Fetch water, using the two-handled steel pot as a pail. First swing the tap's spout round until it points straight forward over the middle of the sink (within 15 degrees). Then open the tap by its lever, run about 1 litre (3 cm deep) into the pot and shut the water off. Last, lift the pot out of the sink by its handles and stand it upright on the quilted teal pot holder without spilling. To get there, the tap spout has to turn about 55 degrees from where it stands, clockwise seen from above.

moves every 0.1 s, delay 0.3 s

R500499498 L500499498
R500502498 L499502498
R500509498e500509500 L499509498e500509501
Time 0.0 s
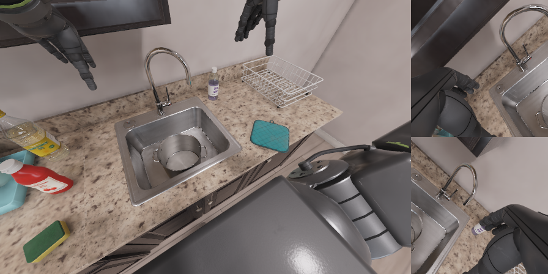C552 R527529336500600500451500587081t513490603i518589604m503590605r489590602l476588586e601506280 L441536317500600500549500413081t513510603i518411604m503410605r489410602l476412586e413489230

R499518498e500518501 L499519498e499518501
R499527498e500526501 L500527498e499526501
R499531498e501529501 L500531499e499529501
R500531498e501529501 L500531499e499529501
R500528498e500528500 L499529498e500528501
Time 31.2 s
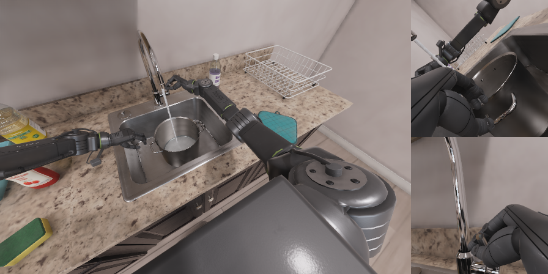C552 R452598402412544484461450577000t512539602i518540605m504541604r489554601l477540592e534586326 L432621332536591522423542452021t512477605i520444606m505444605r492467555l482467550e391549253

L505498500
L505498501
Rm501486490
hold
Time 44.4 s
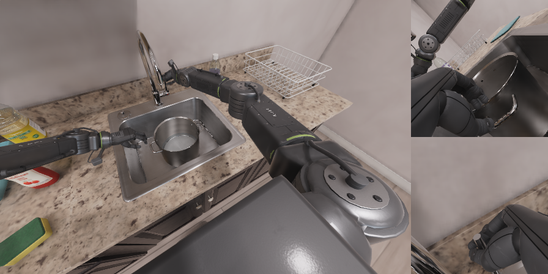C552 R445593417409541508511505599000t512532603i518541605m504539603r489550600l476539591e531565333 L432621333536591522423542452021t512477604i520444606m505444605r492467555l482467550e391549254

R518491494501500501500t500479501i499522500m500518501r500517502l500520500
R525488492501499500500t500482501i500521500m500518501r500517500l500520499
R532486489501498499500t500484500i500518500m500520500r500519500l500518497
R535485483502496495500t500484499i500515500m500520500l500515495
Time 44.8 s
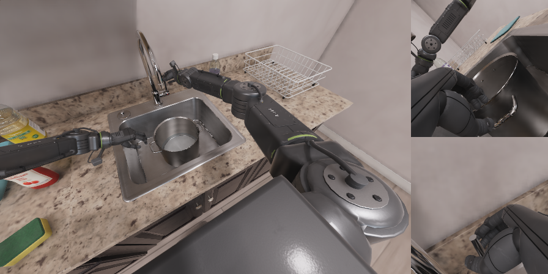C552 R447593416409540508511503599025t513518604i518555605m503555605r489564602l477556593e534565333 L432621333536591522423542452021t512477604i520444606m505444605r492467555l482467550e391549253

R535485475503493491500i500513499m500516500r500508500l500511495e549483500
R534485468504490487500i500509499
R533487461504488484500r500501500l500505497
R532487456504487482500
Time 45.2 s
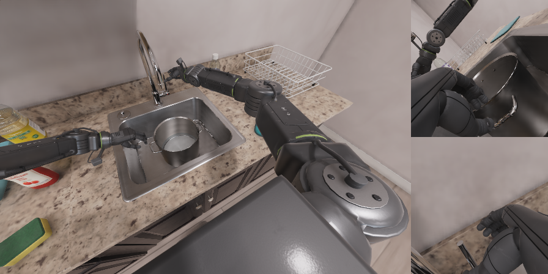C552 R455589414409541508509502600073t512495604i518580605m503580605r489587603l477580590e546565334 L432621333536591522423542452021t512477604i520444606m505444605r492467555l482467550e391549253

R530484453505486481500
R528484451505485480500
R526488452505485480500l499502499
R524498455504485480500
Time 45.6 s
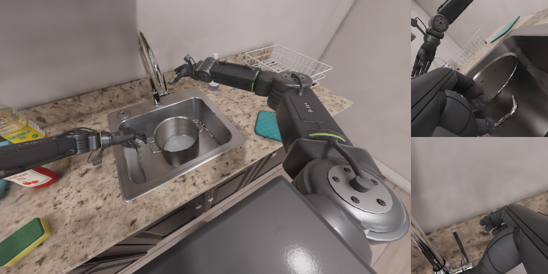C552 R466585404416554501499497600081t512489603i518589604m503589606r489590602l477587586e562557332 L432621333536591522423542452021t512477604i520444606m505444605r492467555l482467550e391548253

R522515461504485480500
R521532467504485480500e515498494
R521547472504485480500e509502496
R520554475505485480500e506505497
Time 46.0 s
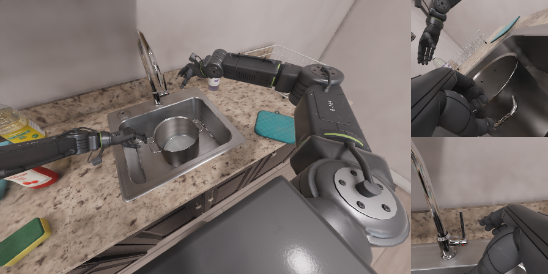C552 R475582390430571493483493598081t512489603i518589604m503589606r489590602l477587586e574552329 L432621333536591522423542452021t512477604i520444606m505444605r492467555l482467550e390548253

R520557476505485480500e504506498
R520557477505486480500e503509498
R519555478505487481500e501509499
R517550480504488483500
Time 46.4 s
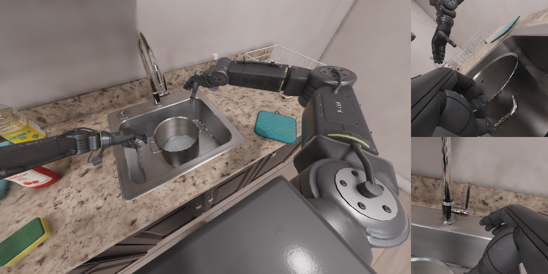C552 R482595380448585487466493594081t512489603i518589604m503589606r489590602l476588586e579552326 L432621333536591522423542452021t512477604i520444606m505444605r492467555l482467550e391549254

R513539484503491486500
R509527488502493490500
R505514493
hold
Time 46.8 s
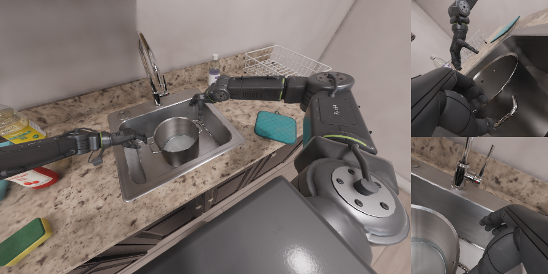C552 R489613373469594486452497588081t512489603i518589604m503589606r489590602l476588586e580555326 L432621333536591522423542452021t512477604i520444606m505444605r492467555l482467550e391549254

hold
hold
R500499498
hold
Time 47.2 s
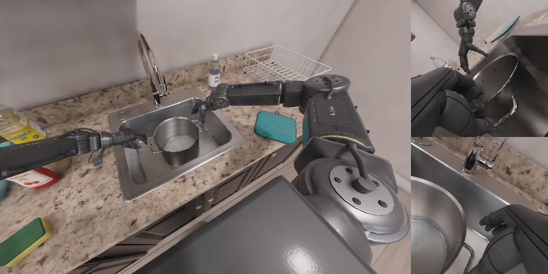C552 R492620371478597486447500585081t512489603i518589604m503589606r489590602l476588586e580557326 L432621333536591522423542452021t512477604i520444606m505444605r492467555l482467550e391549254

L501501499
L502504499
R499502498e498501501 L504510500e501515502
R499507498 L506515501e502519502
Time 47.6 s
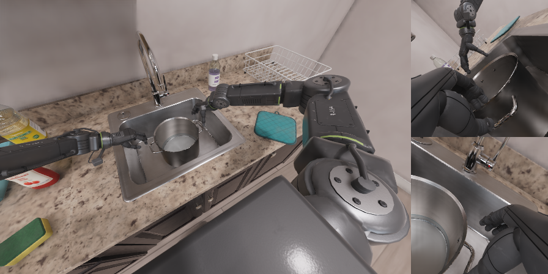C552 R492621371478597486446500584081t512489603i518589604m503589606r489590602l476588586e580557326 L432621333536591522423542452021t512477604i520444606m505444605r492467555l482467550e391549254

R497515497 L507519502
R496522496 L508521503
R496527495 L508521503
R496530495500501500500 L508520504
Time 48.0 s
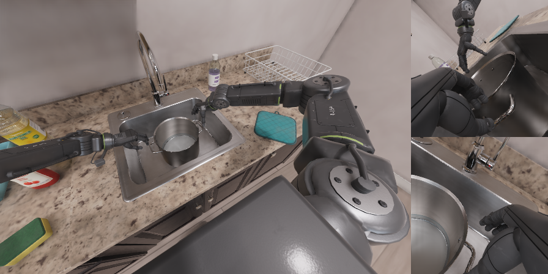C552 R491621371478597486447500585081t512489603i518589604m503589606r489590602l476588586e579557326 L433624333536591522423542452021t512477604i520444606m505444605r492467555l482467550e391552254

R495530495 L508518503
R495528495 L507516503
R496523496 L505513502
R497517497t500502501i500499501m500499500r500499500l500499501 L504510501t500498500i500502500m500501500
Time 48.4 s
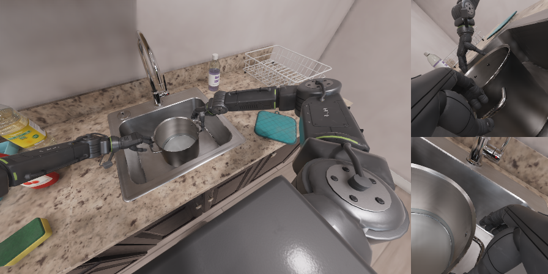C552 R490629370478597486447500585081t512489603i518589604m503589606r489590602l476588586e577560326 L435631334536591522423542452021t512477604i520444606m505444605r492467555l482467550e393558256

R500510497t500507501i500493501m500493500r500493500l500495503 Lt500495500i500506500m500504501
Rt500512501i500488501m500489500r500489500l500491504 L504503500
R502503497t500502501i500501500m500489500r500489500l501491504 Lt500495500i500506500m500504500
R502503497m500489500r500489500l501492503 Lt500496500i500506500m500505500
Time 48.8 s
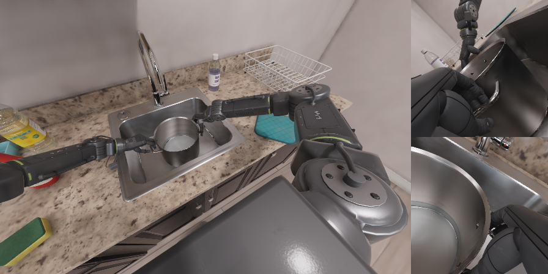C552 R489637369478597486447500585081t512490603i518589604m503589606r489590602l476588586e575565327 L437635336536591523423542452019t512477604i520445606m505447605r492467555l482467550e395562258

R501502498m500488500r500489500l500491502 Lt500496500i500506500m501505500
Rt500513503i499486503m500499499r500500499l500500501 Lt500495500i500506499m501505500
Rt501532503i499475504m500498499 Lt500495500m500504500
Rt502549498i499466503m500494499r500505500 Lt500495500i500501500
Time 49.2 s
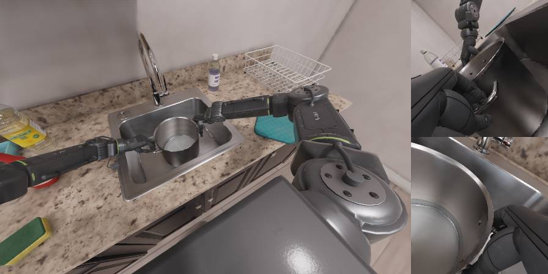C552 R489638368478597486447500585080t512491603i518591604m503576606r489576603l477578591e575565327 L437636336536590523423543452006t512471604i520452606m505453605r492467555l482467550e395563258

Rt502548496i499466502 Lt500497499i499502499m500502499
R500501496i499465502 Lt502485493i497508496m499508495r500499499l500500499
Ri499466501m500496499 L500499499t505470482i495516492m498515490r500500498l500500498
Rm500494499 Lt507462472i494521488m498519486r500500497
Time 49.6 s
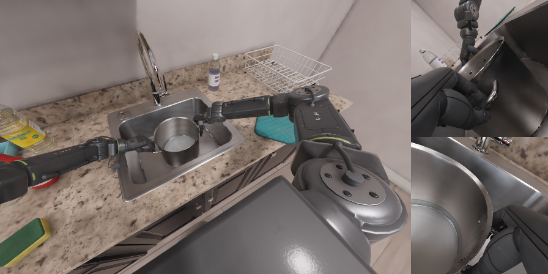C552 R489638368478597486447500585068t513498605i518588604m503569605r489576602l477577591e575565327 L438636336536591522423542452000t512466605i521456606m505458606r492467555l482467550e395562258

Ll501500498
Lt506466474r500500498l501500498
Lt506466475m498514490r500500498
Lr500500498l500500498
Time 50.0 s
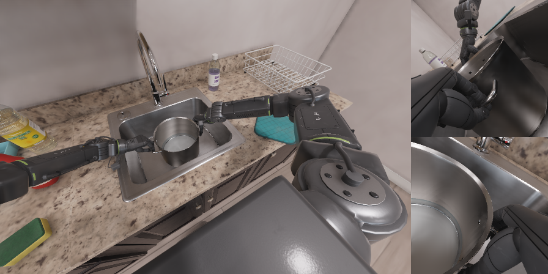C552 R489638368478597486448500585061t513503606i518584605m503568604r489576602l477577591e575565327 L438637336535591522423542452000t513462603i520458604m505463602r492466553l482467548e395563258

Lr500500498l500500498
R499499498t501539496 L500495498r500500498
R499497498 L500493498
R499494498 L500490499t506465474i494520489m498514489r500499498l500499499
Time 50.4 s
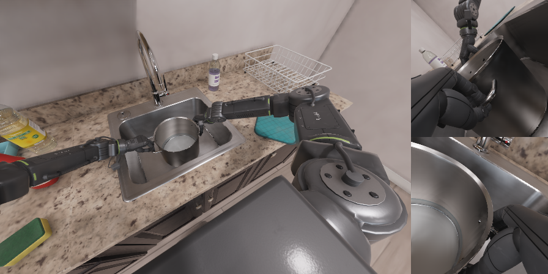C552 R489638368478597486448500585060t512503606i518584605m503568604r489576602l477577591e575565327 L438637336536591522423542452000t513461602i520458604m505464602r492467551l483467546e395563258

R499490497e499493502 L499486499
R499484497 L499481498
R499478497 L499477497
R499473497 L500476496r500499499l500499499
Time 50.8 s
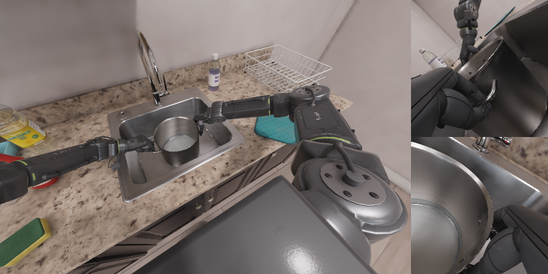C552 R489638368478597486448501585061t511503606i518584605m503568604r489576602l477577591e575565326 L438636336536591522423542452000t513461602i520458605m505464602r492467549l482466544e395562257

R500471496 L500474496
R500475497 L500478497
R500481498 L499483498
Lm498515489r499499500
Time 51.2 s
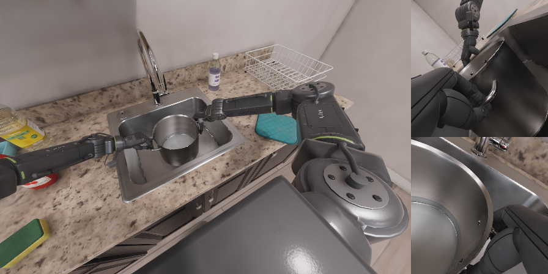C553 R490633367478597486448501585061t511503606i517584605m503569605r489576602l477577591e577562326 L438631335536591522423542452000t513461602i520458605m505464602r492466548l482466544e394558256

hold
L500495497
hold
hold
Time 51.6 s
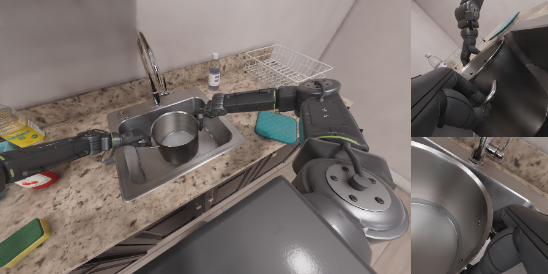C552 R489628367478596486448500585060t511503606i517584605m503569605r489576602l477577591e578560326 L438626335536591522423542452000t513461602i520458605m505464602r492465547l482465543e393554255

hold
hold
R502491497 L501492498
R503486497t504538496i500468501m501493500 L503487498
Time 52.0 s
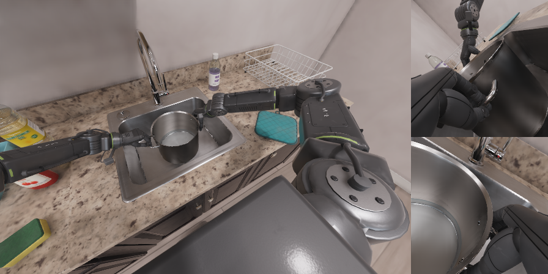C552 R489628367478596486448500585061t511503606i517584605m503569605r489576602l477577591e578560325 L438626335536591522423542452000t513462602i520458605m505464602r491464547l482465543e393554255

R507477497 L506478498
R510469497 L509470497
R513459498 L513460497
R516452498 L516452498501500499500
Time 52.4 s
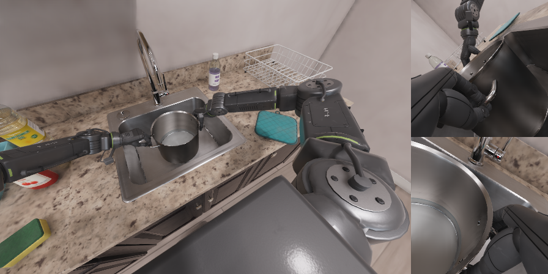C553 R490627367478596486448500585061t511503606i517584605m503570605r489576602l477577591e578559325 L438625335536591522423542452000t513462602i520458605m505464602r491464547l482465543e393553255

R519445498 L519446498t505465474i494520489m498515487
R521442497 L521443497501500498500
R524442495 L524443495502500498500
R527444493e521485484 L527445493502500497500e505468497
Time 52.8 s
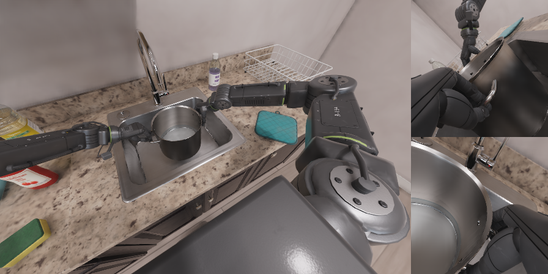C552 R493617367478596486448500585061t512503606i518583605m503570606r489576602l477577591e583556323 L442615335536591522423542452000t513462602i520458605m505464602r491464547l482465543e392546254

R532449491e524487481 L532451491503500496500e506472498
R538455490 L538457490503500496500e507479501
R545463490 L545465490503501496500
R551471492 L551471492503501496500
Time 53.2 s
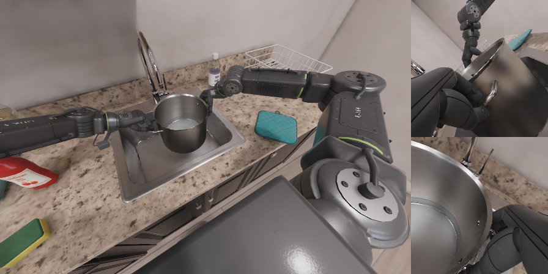C552 R501601367478596486448500585061t512503606i518583605m503570606r489576602l477577591e590551318 L449598335538590524424545452000t513462602i520458605m505465602r491464547l482465543e393535252

R556478496 L556479496503500495500
R560483499 L560484499503500495500
R563487502 L563488502504500494500i494519490
R564489504 L564491503504500494500
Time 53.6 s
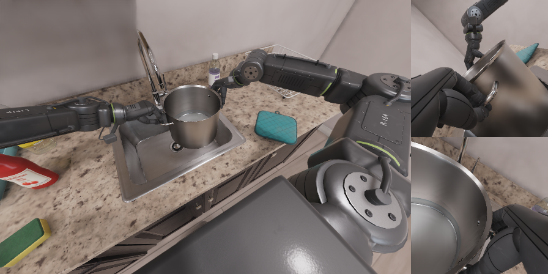C552 R514589365478597487448500585061t512503606i518583605m503570606r489576602l477577591e600549309 L462587333542587526426549454000t513462602i520458605m504465602r491464547l482465543e394530253

R565491504 L565492504504500495500
R565491504 L564492504504500495500m498512491
R564492503 L563493503503500496500m499510492
R564493503 L562493503503500496500m499510493
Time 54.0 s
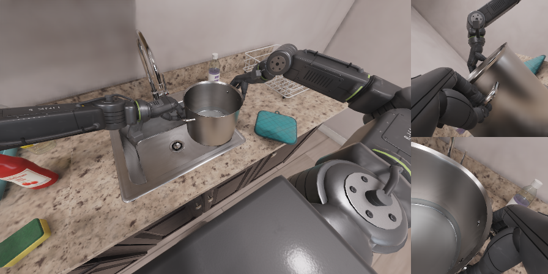C552 R533586366477596486448500585061t511503606i518583605m503570606r489576602l477577591e608551298 L482584334546584529429555456000t513461602i520458605m504467600r491464547l482465543e399534259

R563493502e507506483 L561494502
R562493501e505507487 L560494502502500497500
R561494501 L559495501m499509493
R559495500500500499500 L558495501501501499500
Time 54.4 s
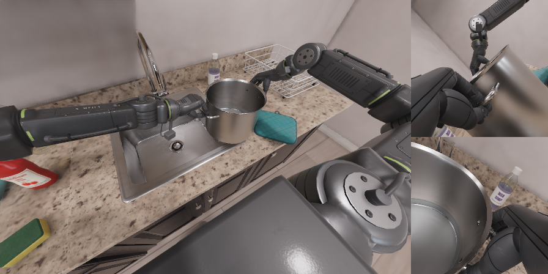C552 R553585368477596486448500585061t512503606i518583605m503570606r489576602l477577591e612553289 L502583337550581531431559457000t513461602i520459605m504468599r491464547l482465543e408540269

R557496500 L555496500
R553496500 L552496500
R549497500 L547497500m499509494
R544497500 L542499500
